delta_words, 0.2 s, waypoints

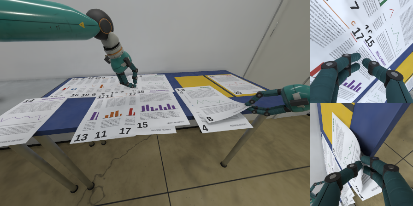R 390 247 339, -49 65 57, 44 76 -49, 0, tips 0 -6 147, 12 7 148, -12 8 148. L -101 200 451, 24 90 35, 48 -43 77, 3, tips 0 10 145, 12 -9 147, -12 -10 147. Base. Head 0 35. Camera 1042, 0 57 82, 100 0 0

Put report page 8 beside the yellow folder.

R right 2 down 5 near 2 tipnear 1 tipright 1t500507496i500494498m500494498 L right 0 open 1t500500500i500499501m500499500 B500500500
